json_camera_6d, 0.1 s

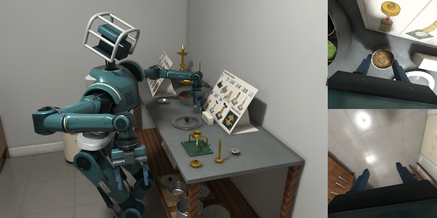R -102 248 986, 13 99 9, 98 -14 13, 76. L 219 -17 2000, 1 92 39, 25 38 -89, 57. Base. Camera 1621, 0 -92 -40
{"right": {"position": [-0.102, 0.248, 0.986], "rotation": [-0.139, -0.073, 0.988, 0.982, -0.138, 0.128], "gripper": 0.076}, "left": {"position": [0.219, -0.017, 2.000], "rotation": [0.967, -0.109, 0.230, 0.254, 0.377, -0.891], "gripper": 0.057}, "base": [0.000, 0.000, 0.000]}

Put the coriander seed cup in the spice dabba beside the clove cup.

{"right": {"position": [-0.102, 0.248, 0.986], "rotation": [-0.139, -0.073, 0.988, 0.982, -0.138, 0.128], "gripper": 0.076}, "left": {"position": [0.219, -0.039, 1.992], "rotation": [0.967, -0.110, 0.229, 0.254, 0.376, -0.891], "gripper": 0.047}, "base": [0.000, 0.000, 0.000]}
